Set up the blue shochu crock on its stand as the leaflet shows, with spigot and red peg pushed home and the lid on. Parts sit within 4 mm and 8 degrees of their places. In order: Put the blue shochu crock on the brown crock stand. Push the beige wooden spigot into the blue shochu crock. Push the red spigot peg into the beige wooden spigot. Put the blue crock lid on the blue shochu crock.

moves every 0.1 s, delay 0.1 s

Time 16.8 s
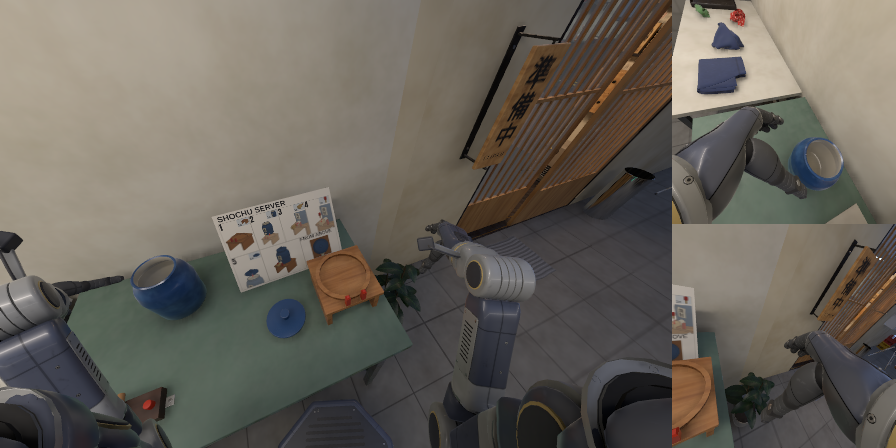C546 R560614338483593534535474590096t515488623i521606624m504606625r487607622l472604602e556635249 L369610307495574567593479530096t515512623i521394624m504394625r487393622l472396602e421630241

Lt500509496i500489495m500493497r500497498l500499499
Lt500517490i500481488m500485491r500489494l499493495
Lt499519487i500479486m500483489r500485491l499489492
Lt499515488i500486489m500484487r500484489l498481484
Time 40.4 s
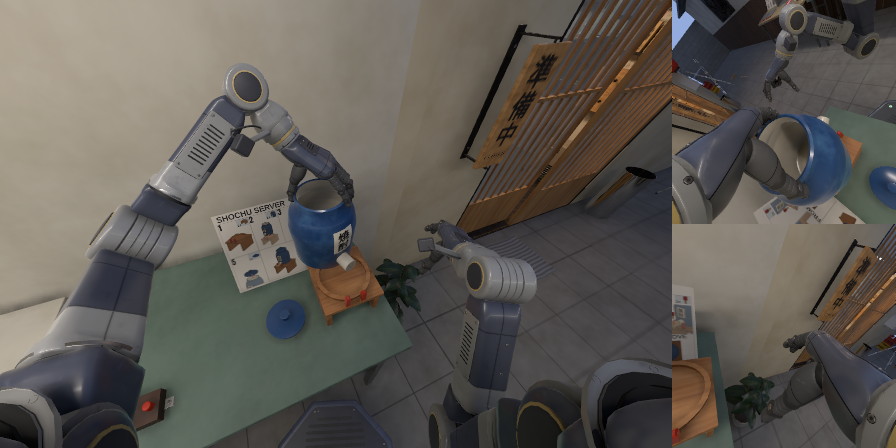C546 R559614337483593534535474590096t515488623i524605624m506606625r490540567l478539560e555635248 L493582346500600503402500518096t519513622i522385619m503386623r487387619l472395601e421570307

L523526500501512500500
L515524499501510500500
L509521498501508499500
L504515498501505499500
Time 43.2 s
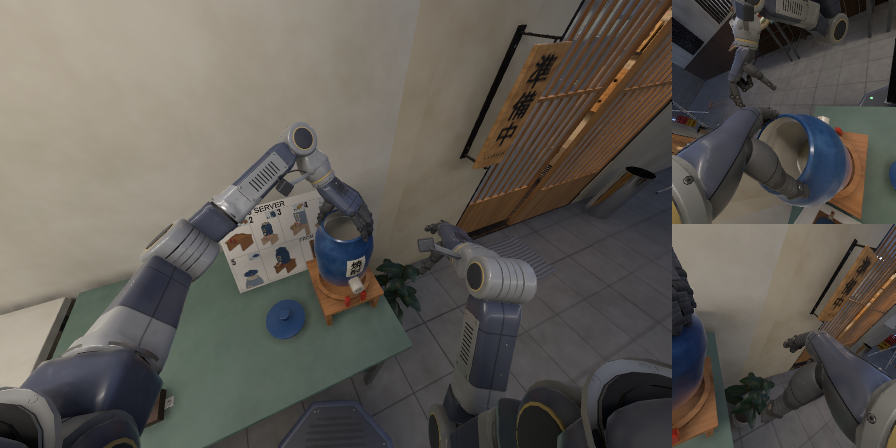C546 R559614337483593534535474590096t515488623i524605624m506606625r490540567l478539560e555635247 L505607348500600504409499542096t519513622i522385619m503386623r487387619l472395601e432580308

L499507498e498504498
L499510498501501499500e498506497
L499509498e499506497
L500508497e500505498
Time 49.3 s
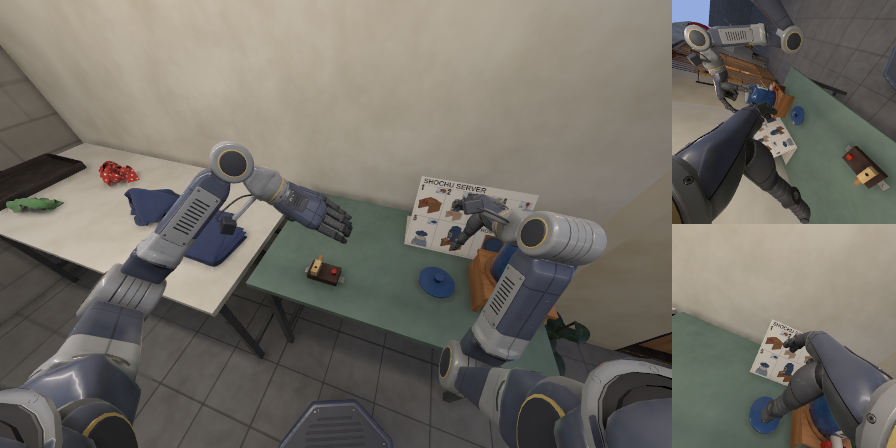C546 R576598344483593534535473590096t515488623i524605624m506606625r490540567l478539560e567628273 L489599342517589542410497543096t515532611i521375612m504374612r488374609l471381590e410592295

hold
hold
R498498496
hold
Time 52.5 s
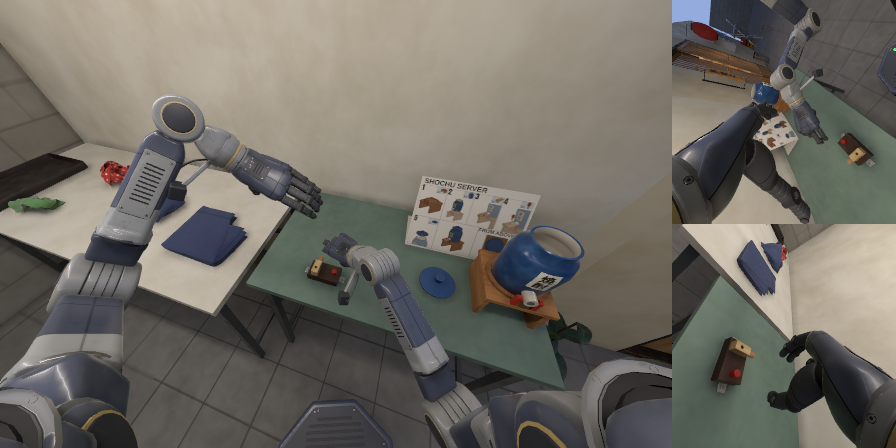C546 R502647353510589545417483553058t515511624i524583625m506583625r491540566l479539560e556634256 L472584347517589542410497543096t515532611i521375612m504374612r488374609l471380589e404584294

R461532501500488491500
R465534503500490493500
R476534507500492494500
R488532510500494496500
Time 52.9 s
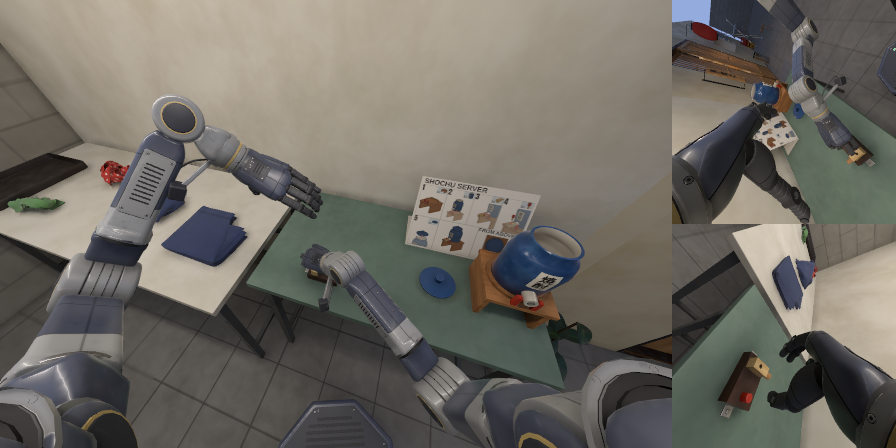C546 R486661354515587547407496536058t515511624i524583625m506583625r491540566l479539560e553632266 L472584347517589542410497543096t515532611i521375612m504374612r488374609l471380589e404584294

R497526511
R502518508
R503509504
hold
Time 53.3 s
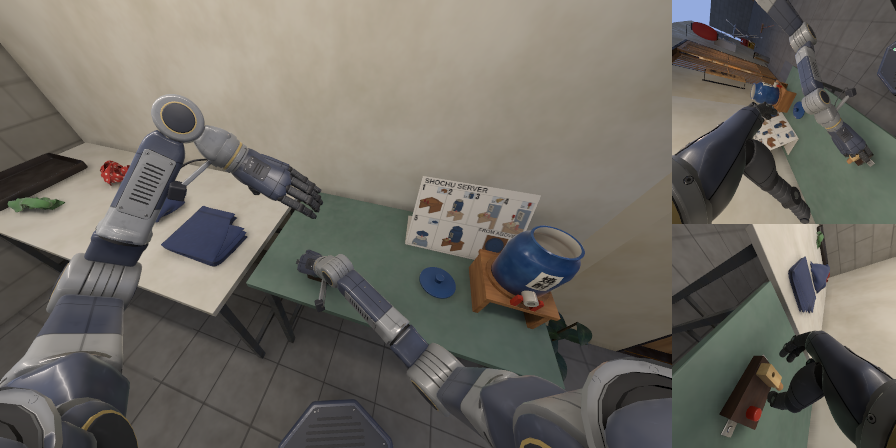C546 R483673358516586548405500531058t515511624i524583625m506583625r491540566l479539560e551630270 L472584347517589542410497543096t515532611i521375612m504374612r488374609l471380589e404584294

hold
R501499499
hold
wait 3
R501499499 L502500499
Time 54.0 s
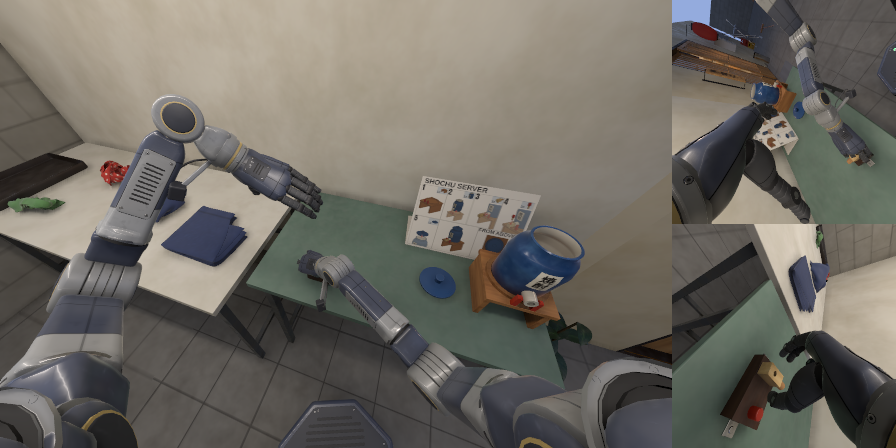C546 R483673359516587548405500531058t515511624i524583625m506583625r491540566l479539560e552630270 L472584347517589542410497543096t515532611i521375612m504374612r488374609l471380589e404584294

hold
hold
L501499499
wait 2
R498499501
R495499503
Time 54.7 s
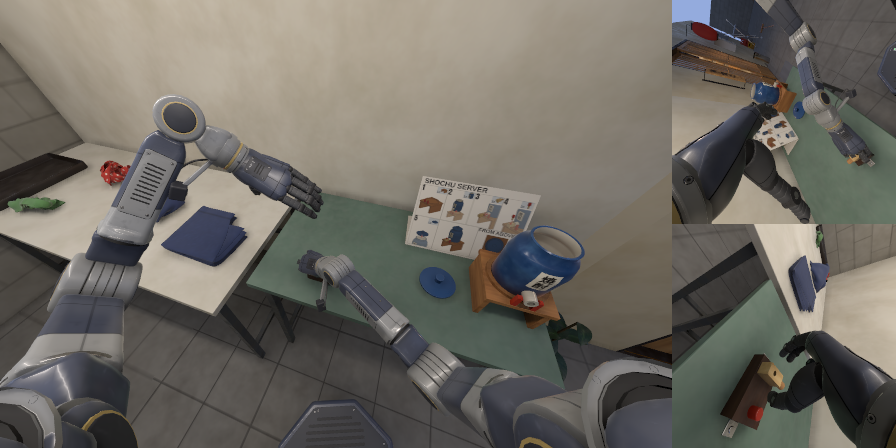C546 R483673359516587548405500531058t515511624i524583625m506583625r491540566l479539560e552630270 L472584347517589542410497543096t515532611i521375612m504374612r488374609l471380589e404584294

R494499504
R495499503
R497499501500500500500
hold
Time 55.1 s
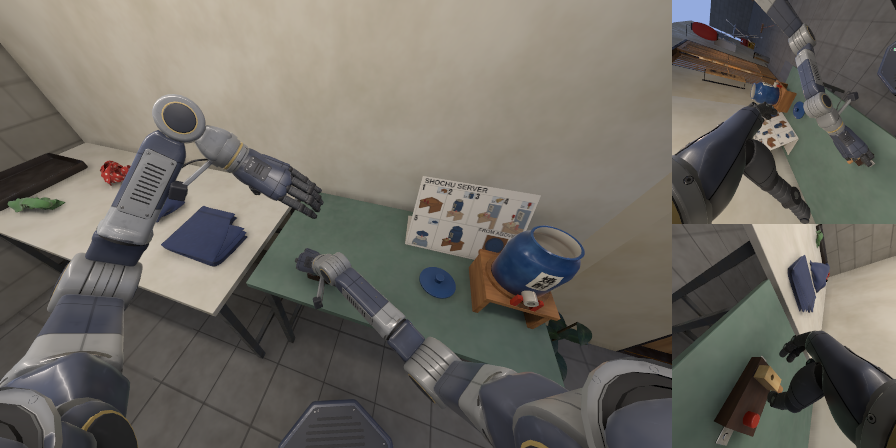C546 R481673361516587548405500531058t515511624i524583625m506583625r491540566l479539560e550629273 L472584347517589542410497543096t515532611i521375612m504374612r488374609l471380589e404584294

hold
R501499499
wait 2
R503507504t500506500i500495500m500495500
R504515508
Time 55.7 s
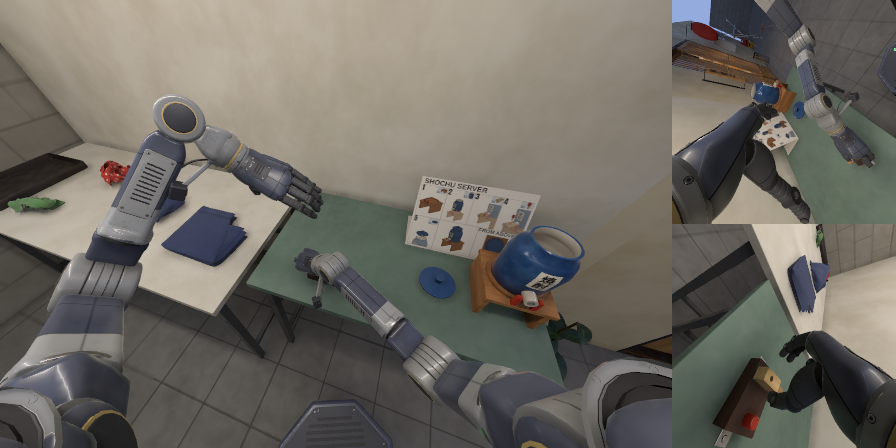C546 R480673361516587547405500531058t515511624i524583625m506583625r491540566l479539560e550629273 L472584347517589542410497543096t515532611i521375612m504374612r488374609l471380589e404584294

R504518510i500495500m500495500
R504517509t500504500i500495500m500495500
R504514506t500504500i500495500m500495500
R503509504i500495500m500495500
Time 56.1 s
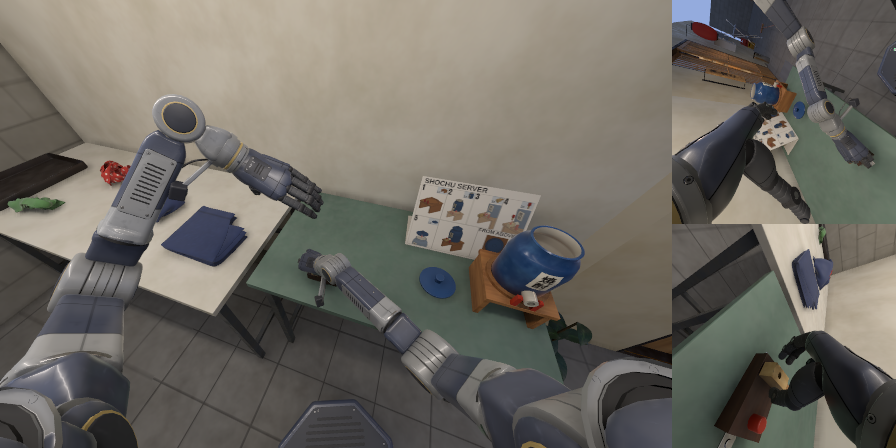C546 R482681365516587547405500532046t515517624i524578625m506577625r491540566l479539560e549627276 L472584347517589542410497543096t515532611i521375612m504374612r488374609l471380589e404584294

Rt500504500i500495500m500495500
R501500500i500495500m500495500
Rt500504500i500495500m500495500
Rt500504500i500495500m500495500
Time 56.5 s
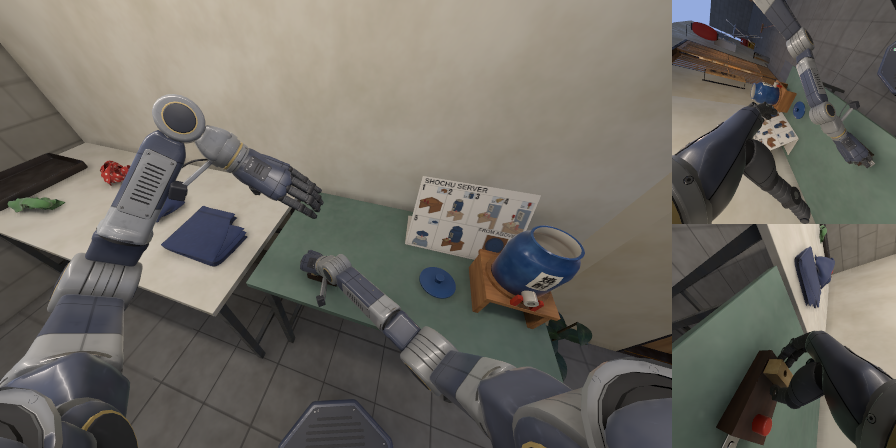C546 R482683367516587547405500531035t515521624i524571625m506570625r491540566l479539560e549627277 L472584347517589542410497543096t515532611i521375612m504374612r488374609l471380589e404584294

Rt500504500i500495500m500495500
Rt500504500i500495500m500495500
Rt500504500i500495500m500495500
Rt500501500i500495500m500499500
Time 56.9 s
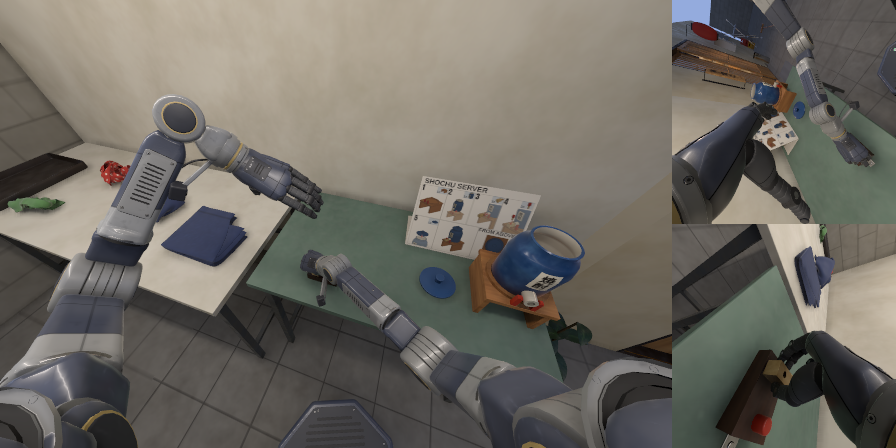C546 R482683367516587547405500531025t515525624i524565625m506565626r491540566l479539560e549627277 L472584347517589542410497543096t515532611i521375612m504374612r488374609l471380589e404584294

Rt500505499i500498499m500497499r500500499l500500499
Rt501515496i499494498m500493497r500500497l500500498
Rt502524492i498490496m500489495l500500497
Rt502525492i498488496m500488495r500500497
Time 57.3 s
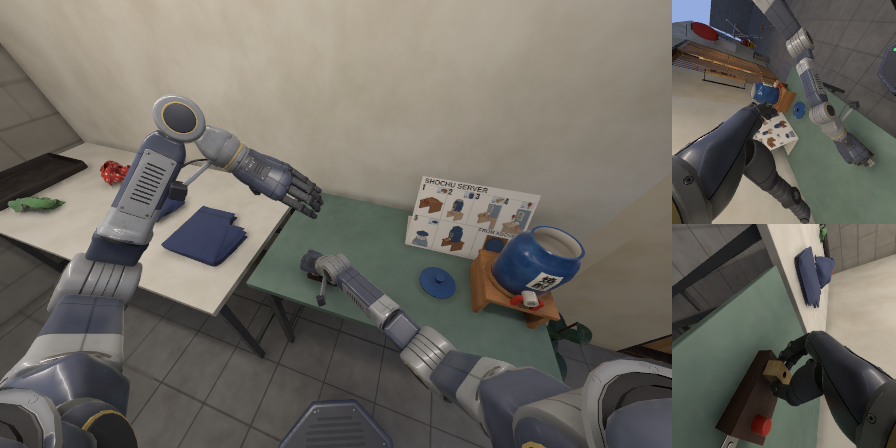C546 R482683367516587547405500531022t515526624i524563625m506563626r491540565l479539559e549627277 L472584347517589542410497543096t515532611i521375612m504374612r488374609l471380589e404584294

Rt502525492i498487496m499487494r500500497l501500497
hold
R500498498r500500497l501501498
R500489498r499500497l500500498
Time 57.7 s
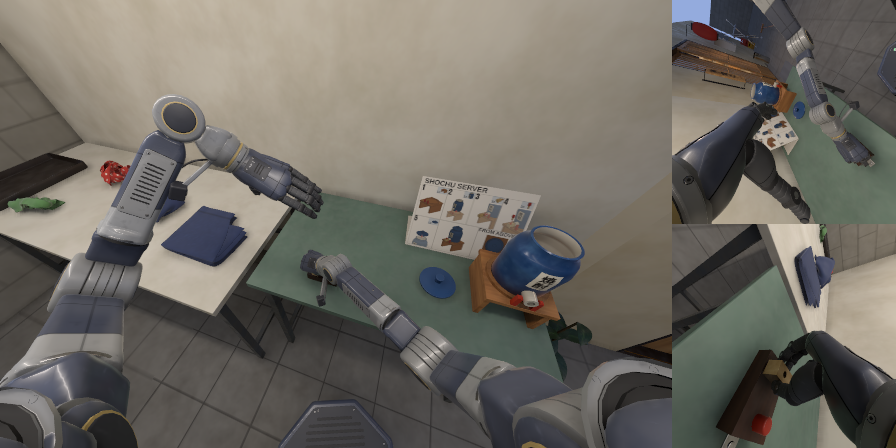C546 R482683367516587547405500531021t516527624i523563625m506563625r491540561l479540555e549627277 L472584347517589542410497543096t515532611i521375612m504374612r488374609l471380589e404584294

R501480499
R506473499r500501497l500500498
R512470497
R523469495
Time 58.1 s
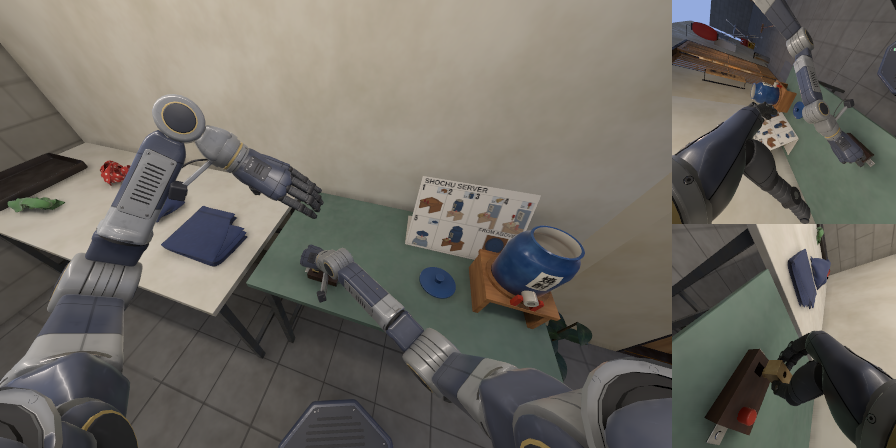C546 R484674366516587548405500531021t516527624i523563625m505563625r490540558l479540553e550627277 L472584347517589542410497543096t515532611i521375612m504374612r488374609l471380589e404584294

R534471494r499501499l500501498
R544475492
R550480491
R553485489r500501499l500501499
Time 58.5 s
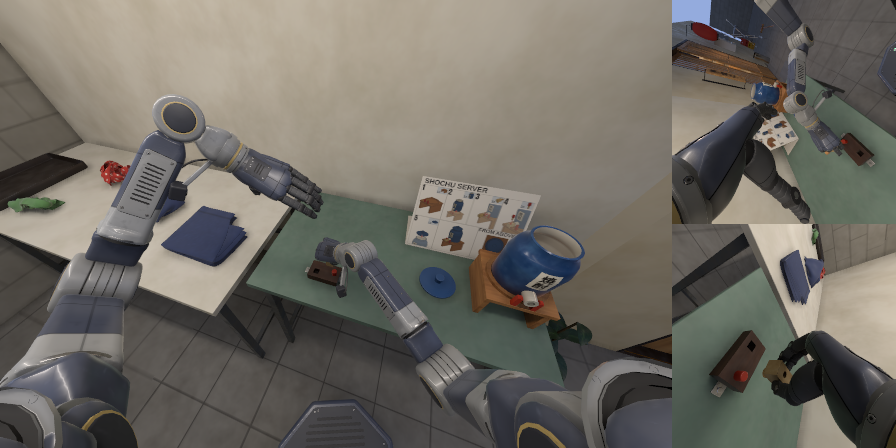C546 R499662364515586548405500531021t516527624i523563625m505563625r490541557l478541551e556630270 L472584347517589542410497543096t515532611i521375612m504374612r488374609l471380589e404584294

R554490488
R554494487
R555496487
R555496486
